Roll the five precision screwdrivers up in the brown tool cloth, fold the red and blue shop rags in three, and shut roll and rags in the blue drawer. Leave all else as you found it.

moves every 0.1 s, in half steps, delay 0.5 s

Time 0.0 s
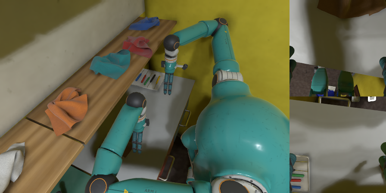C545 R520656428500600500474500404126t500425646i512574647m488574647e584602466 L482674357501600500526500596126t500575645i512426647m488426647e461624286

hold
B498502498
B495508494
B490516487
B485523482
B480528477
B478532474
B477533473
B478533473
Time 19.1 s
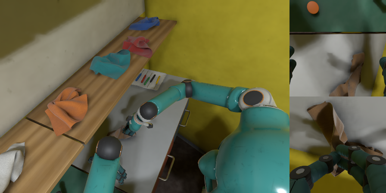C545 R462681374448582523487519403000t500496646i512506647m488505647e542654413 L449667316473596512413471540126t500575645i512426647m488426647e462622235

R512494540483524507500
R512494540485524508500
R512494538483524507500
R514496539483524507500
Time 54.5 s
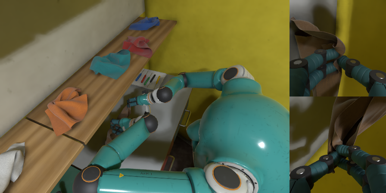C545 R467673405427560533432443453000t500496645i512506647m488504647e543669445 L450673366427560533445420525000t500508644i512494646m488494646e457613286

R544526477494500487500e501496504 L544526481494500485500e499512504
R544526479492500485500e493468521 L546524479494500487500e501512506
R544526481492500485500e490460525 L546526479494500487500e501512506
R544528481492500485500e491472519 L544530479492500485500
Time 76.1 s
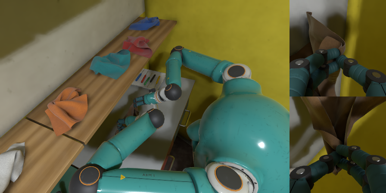C545 R475664400427560533432443453000t500496645i512506647m488504647e534630454 L458664362433567531439426528000t500506646i512494647m488497647e459605283

R469474517508500515500 L465472515509500520500
R469472517508500515500 L463470514509500520500
R469474515506500515500 L465470515509500520500
R476480512504500511500 L472476512506500515500
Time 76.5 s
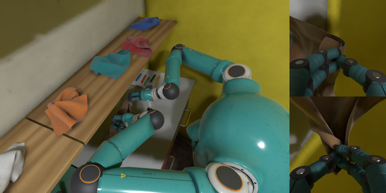C545 R469657404420547536440438450000t500496645i512506647m488504647e535627455 L452658364423553535452415522000t500506646i512494647m488497647e459604283

R484486510503500509500 L480484509505500509500e502494502
R491492505 L489490504503500505500
R498498502
hold
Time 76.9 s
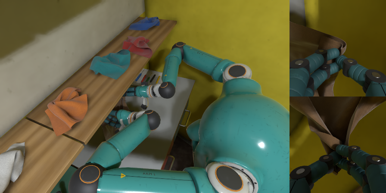C545 R462650407415536539447434446000t500496645i512506647m488504647e536625455 L444650367416538539465408516000t500505646i512494647m488499646e459604283

hold
hold
hold
hold
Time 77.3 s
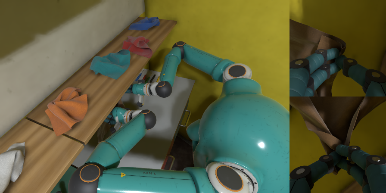C545 R458647409413530539452432445000t500496645i512506647m488504647e536625456 L439646369413530540473405512000t500505645i512494647m488499646e459603283

hold
hold
hold
hold
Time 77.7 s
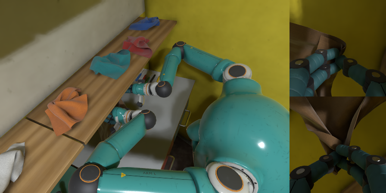C545 R458647409413530539452432445000t500496645i512506647m488504647e536625456 L439646369413530540473404512000t500505645i512494647m488499646e459603283

hold
hold
hold
hold
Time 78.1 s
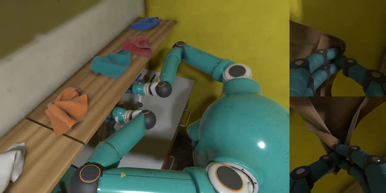C545 R458647409413530539452432445000t500496645i512506647m488504647e536625456 L439646369413530540473405512000t500505645i512494647m488499646e459603283

hold
hold
hold
hold
